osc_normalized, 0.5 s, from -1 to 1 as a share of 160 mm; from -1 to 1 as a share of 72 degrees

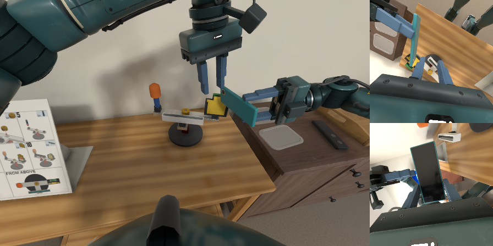R 388 -194 264, 3 98 -18, -1 -18 -98, 58. L 416 -105 319, 0 -17 -99, -31 94 -16, 32. Base. Head -6 43. Camera 112 -8 487, 73 -7 -68, -10 -100 0

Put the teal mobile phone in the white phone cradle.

[0.001, 0.281, -0.018, -0.001, -0.003, 0.001, 0.13, 0.000, 0.000, 0.002, 0.002, -0.001, -0.003, 0.42, 0.000, 0.000, 0.000, 0.000, 0.000]
